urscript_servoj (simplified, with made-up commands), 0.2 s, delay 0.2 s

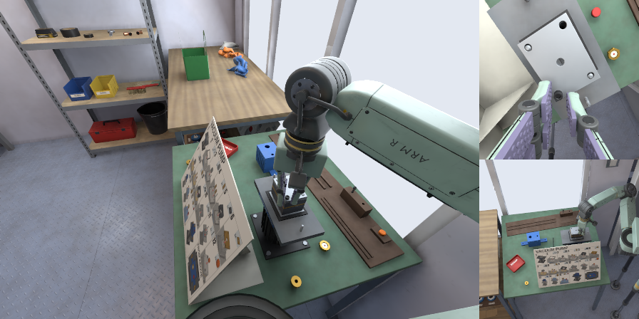R joints 91 106 -59 130 -58 102 -117, 513 -109 231, 0 0 -100, -28 -96 0, 16. Torso joints 610. Base. Head 0 42. Camera 240 0 586, 74 0 -67, 0 -100 0
servoj([1.5812, 1.8449, -1.0317, 2.2614, -1.0102, 1.7800, -2.0375])
rq_move(222)
set_torso([0.610])
set_base([0.000, 0.000, 0.0000])
set_head([0.0007, 0.7336])

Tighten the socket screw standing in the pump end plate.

servoj([1.5912, 1.8527, -1.0357, 2.2602, -1.0072, 1.7713, -2.2743])
rq_move(255)
set_base([0.000, 0.000, -0.0002])
